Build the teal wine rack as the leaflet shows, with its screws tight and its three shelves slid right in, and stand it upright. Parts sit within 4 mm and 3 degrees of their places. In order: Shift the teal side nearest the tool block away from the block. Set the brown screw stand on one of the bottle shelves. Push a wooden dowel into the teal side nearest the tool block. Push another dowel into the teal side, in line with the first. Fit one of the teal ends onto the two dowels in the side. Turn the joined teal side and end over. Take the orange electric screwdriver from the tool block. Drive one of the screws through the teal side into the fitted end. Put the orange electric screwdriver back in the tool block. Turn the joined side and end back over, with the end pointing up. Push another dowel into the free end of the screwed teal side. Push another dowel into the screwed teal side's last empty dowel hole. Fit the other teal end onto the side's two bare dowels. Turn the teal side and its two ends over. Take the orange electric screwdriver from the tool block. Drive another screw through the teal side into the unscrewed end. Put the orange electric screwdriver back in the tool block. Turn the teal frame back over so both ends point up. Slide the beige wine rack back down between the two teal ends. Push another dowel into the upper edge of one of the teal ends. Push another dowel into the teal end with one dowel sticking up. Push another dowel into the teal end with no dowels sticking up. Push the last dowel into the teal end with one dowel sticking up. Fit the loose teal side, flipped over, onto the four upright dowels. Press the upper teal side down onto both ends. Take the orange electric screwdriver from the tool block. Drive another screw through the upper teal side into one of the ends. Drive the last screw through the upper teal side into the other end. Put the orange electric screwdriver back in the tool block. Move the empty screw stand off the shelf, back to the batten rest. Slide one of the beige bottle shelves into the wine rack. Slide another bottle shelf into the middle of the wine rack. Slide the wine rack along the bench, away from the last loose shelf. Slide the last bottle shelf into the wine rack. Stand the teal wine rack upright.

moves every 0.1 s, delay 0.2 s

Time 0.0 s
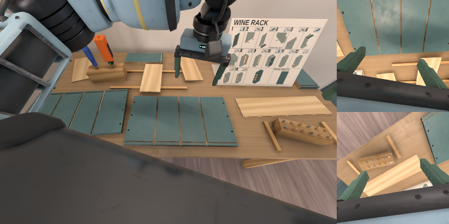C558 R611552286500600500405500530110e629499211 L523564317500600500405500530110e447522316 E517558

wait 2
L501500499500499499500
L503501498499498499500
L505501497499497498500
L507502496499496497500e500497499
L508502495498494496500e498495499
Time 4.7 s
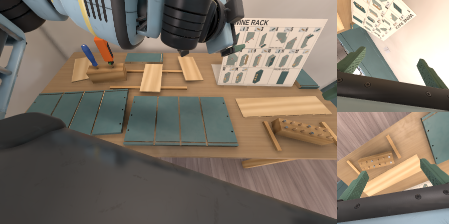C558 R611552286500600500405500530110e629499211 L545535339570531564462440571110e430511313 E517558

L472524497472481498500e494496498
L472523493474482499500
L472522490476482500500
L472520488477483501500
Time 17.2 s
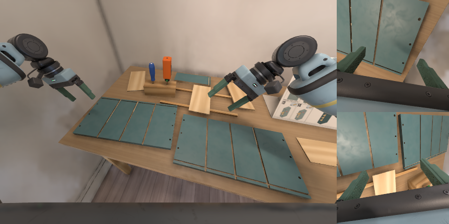C550 R544576324443582497418443505110e622557270 L406589341526597496405526515110e375538267 E500550

R450501501498500496500e472479526
R454502499498500495500e472477523
R459502499499501494500e472476520
R464503499500502493500e473476517
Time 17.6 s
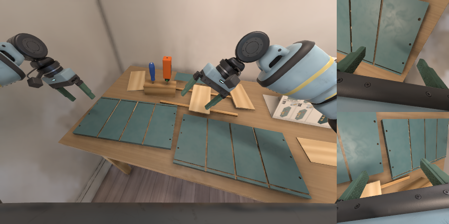C550 R522576324448585493414449508110e609548282 L406589341526597496405526515110e375538267 E500550

R469504498501502493500e474476514
R473505498501502493500e476477511
R478504500501502493500e477478509
R482505501502502493500e478477507
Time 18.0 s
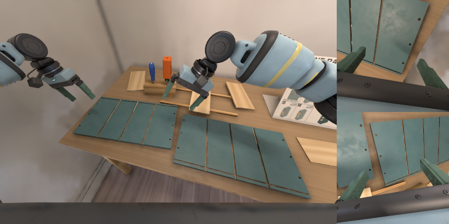C550 R508578324457590494410458510110e598538289 L406589341526597496405526515110e375538268 E500550

R484504501503503494500e480478505
R488504501503503494500e482482504
R491504502502503494500e484484502
R493503502502502495500e485486502
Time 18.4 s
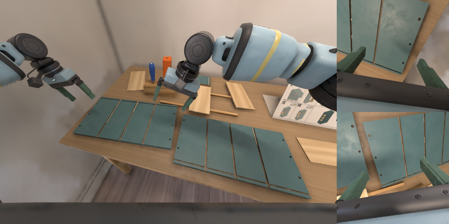C550 R501580325467594499406467513110e589529292 L406589341526597496405526515110e375538268 E500550

R494502502503502496500e488488501
R495501503503502497500e490488500
R497502502501501498500e492491500
R498501501501501498500e494494500
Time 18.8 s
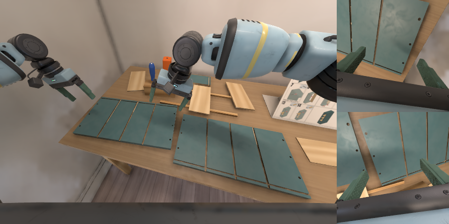C550 R498581325473596503405473515110e583524292 L406589341526597496405526515110e375538268 E500550

R499501500
R500500500
hold
hold
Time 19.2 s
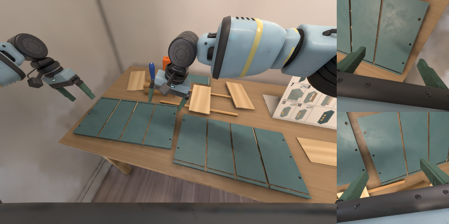C550 R498581326475597504405474515110e582522292 L406589341526597496405526515110e375538267 E500550

hold
R500504500
R500510500 L500501500
R500519500 L500504500
R500526500 L500509500
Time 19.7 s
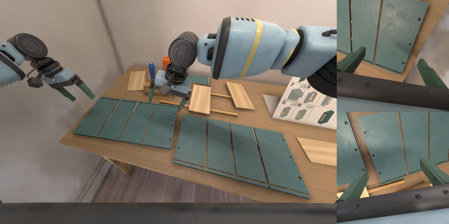C550 R498583326475597504405474515110e582523292 L406589341526597496405526515110e375538268 E500550

R500533500 L500519500
R500535500e498517503 L500528500
R500529500e498512502 L500526500
R500518500e499507501 L500518500
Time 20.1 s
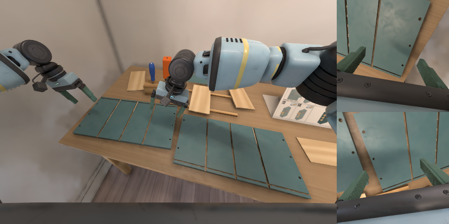C550 R498596326475597504405474515110e581530294 L406597341526597496405526515110e375541268 E500550

R500509499 L500508500
hold
R500499500
hold
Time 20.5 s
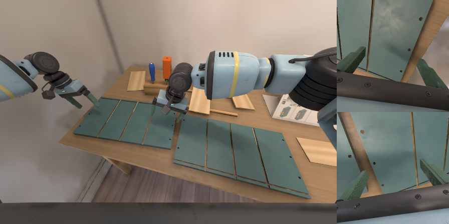C550 R498602326475597504405474515110e581532294 L406602341526597496405526515110e375543268 E500550

L500500500
hold
R500502501 L500502500
R500506502 L501506501
R500512503 L503512501
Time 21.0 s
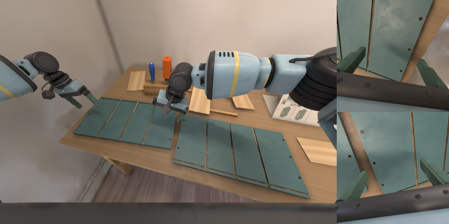C550 R498602326475597504405474515110e581532294 L406602341526597496405526515110e375543268 E500550

R500519505 L505519502
R500523504 L505523502
R500523503 L503523501
R500520502 L501520500e502504502
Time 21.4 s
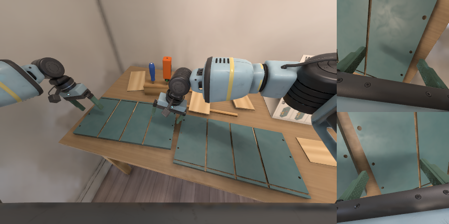C550 R498609328475597504405474515110e580537295 L407609341526597496405526515110e376546269 E500550

R500516501 L501516500
R500512500 L501511500
R500511500e499502500 L500509500
R500512500 L499508501
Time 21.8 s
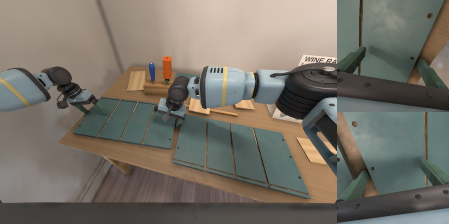C550 R498615328475597504404475515110e579540295 L408616342526597496405526515110e377548270 E500550

R500513500 L499509501
R500513500
L499509500
hold
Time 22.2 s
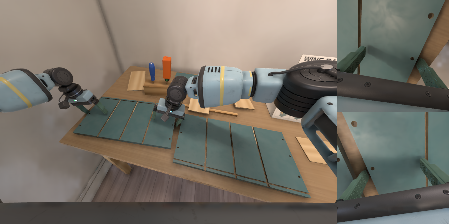C550 R498615329477597505404476515109e577539296 L408616342524597496404525515110e377548271 E500550

hold
R498506501 L501504500
R496500501 L503500500
R493498501 L507499499
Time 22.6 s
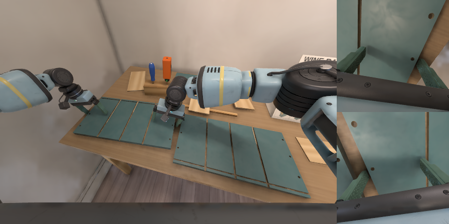C550 R498615329478597504404477515110e577539296 L408616342524597496404524515110e377548270 E500550

R489498502 L511499499
R489499501 L511499498
R486499501 L514499498
R483499501 L517499498
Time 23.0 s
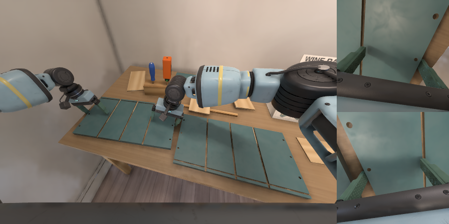C550 R496615329477597504404477516110e575540295 L409616341524597496404524515110e377548270 E500550

R481498501 L520498498
R481497501 L521498498
hold
hold
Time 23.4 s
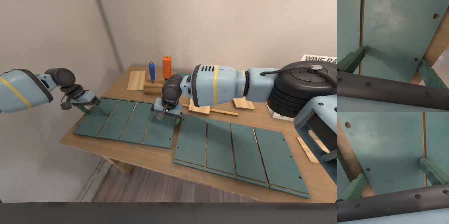C550 R496615329481598503403481516110e573540296 L409616341521598497403521515110e377547269 E500550

R480493500 L522494499
R480488500 L522489499
R480477500 L522478499
R480464500 L523466498
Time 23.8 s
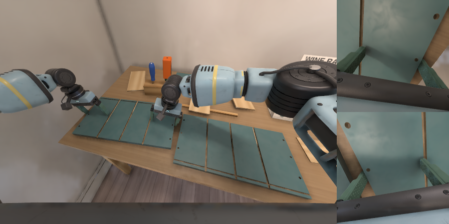C550 R496615329482598503403481516110e573539295 L409615340520598497403520514110e377547269 E500550

R479459495502500508500 L522462496
R478463488502502508500 L521467492499503492500
R475473480502503509500 L519476487499505492500
R473483471502504509500 L518485482499507493500
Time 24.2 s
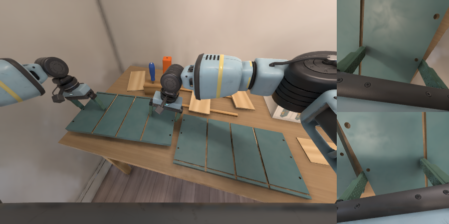C550 R495603327482598503403482517110e574533295 L409603339519598496403520515110e375543268 E500550

R472490465502505509500 L517493478499507493500
R472494464502505508500 L517497477499507492500
R473499470502504509500 L517504480499507492500
R476508480502503509500 L518513485
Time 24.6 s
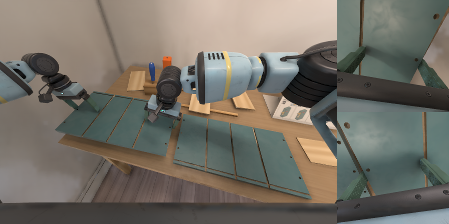C550 R492601313482598505405482524110e575530295 L407600332519598495404519522110e370542262 E500550

R479513490 L520518490498503492500
R481510498 L520515494
R482503502 L521509496
R483496503502500508500 L521502497499502493500
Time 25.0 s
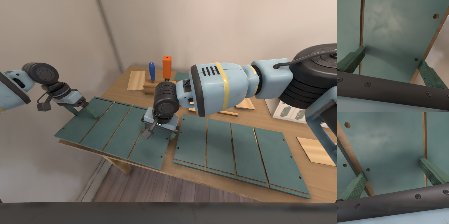C550 R490609307482598506406481527110e574533295 L406608329519598494405520525110e369545259 E500550

hold
hold
R482493503 L521498496
R482495503 L521501496
R483498503 L521505496
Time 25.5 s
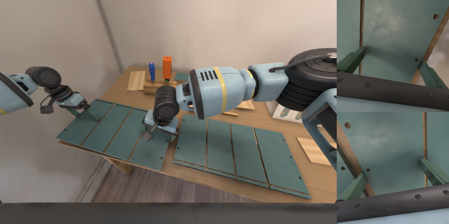C550 R490610307482598506406481527110e573534295 L406609329519598494405519526110e369545260 E500550

R483502503 L521509497499501492500
R483503503 L521510497
R483502503 L521508496
R482499503 L521504497
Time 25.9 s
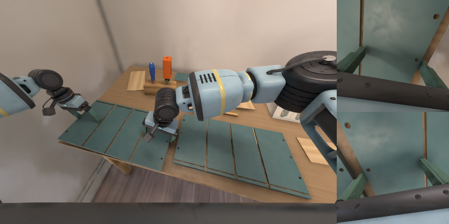C550 R490613307482598505406481527110e573536295 L406613329519598495405520526110e369547260 E500550

R482497503 L521501497
hold
L521498496
hold
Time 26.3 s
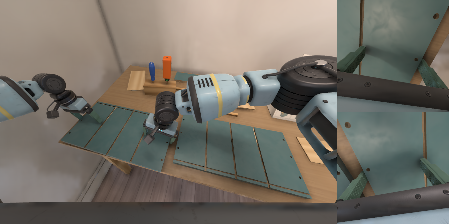C550 R490615307482598505406481527110e573537296 L406616329519598495405520526110e369548260 E500550

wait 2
L521498497
R482495503 L521499497
R482496503 L521499497
R482497503 L521499497
